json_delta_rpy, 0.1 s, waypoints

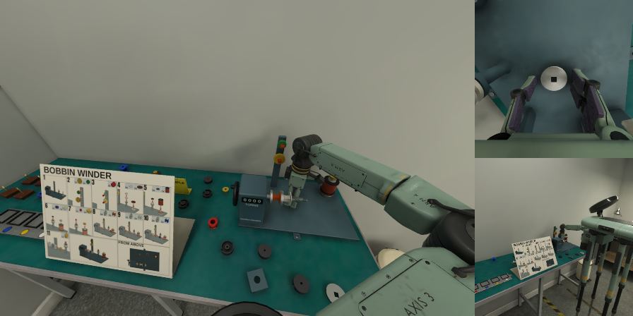R 711 -151 38, -1 0 -100, -96 29 1, 62. Base. Camera 243 12 553, 80 11 -58, 14 -99 0

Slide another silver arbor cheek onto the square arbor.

{"arm": {"position": {"x": -0.3, "y": 0.3, "z": -7.0}, "rotation": {"roll": 0.1, "pitch": -0.2, "yaw": -0.2}}, "base": {"forward": 0.0, "left": 0.6, "turn_left": 0.0}}
